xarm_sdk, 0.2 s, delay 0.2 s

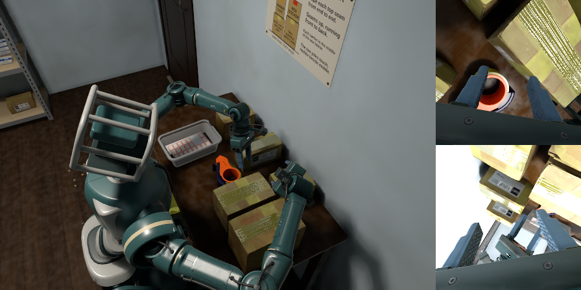R 521 -139 1005, 26 71 -65, -76 -26 -60, 76. L 470 23 922, -4 -37 -93, -81 -53 24, 54. Base. Camera 43 -683 1895, 28 63 -73, 91 -42 -2
right.set_servo_cartesian([521.5, -139.2, 1004.6, -137.4, 28.4, -47.6])
right.set_gripper_position(584)
left.set_servo_cartesian([470.2, 23.2, 922.3, 165.5, -16.1, -52.7])
left.set_gripper_position(418)
base.move(0.0, 0.0, 0.0)

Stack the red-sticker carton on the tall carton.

right.set_servo_cartesian([549.5, -150.9, 974.8, -160.3, 48.8, -86.4])
right.set_gripper_position(538)
left.set_servo_cartesian([550.9, -7.3, 921.1, 145.3, -25.0, -24.2])
left.set_gripper_position(441)
base.move(0.2, 0.0, 0.0)
